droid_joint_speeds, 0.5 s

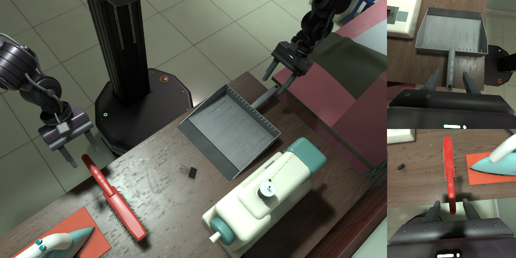R joints 65 107 -88 131 -43 -18 -73, 379 -399 117, 45 0 -89, 0 -100 0, 56. L joints 65 52 -70 87 -72 9 -147, 518 185 100, 2 -48 -88, -100 -3 0, 56. Torso joints 703. Camera 776 -419 870, -33 34 -88, 64 77 6

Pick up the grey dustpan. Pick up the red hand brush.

[-0.13, -0.27, -0.13, -0.25, 0.25, -0.10, -0.10, 0.49, -0.12, -0.14, -0.07, -0.10, 0.17, -0.10, -0.02, 0.49, 0.000]
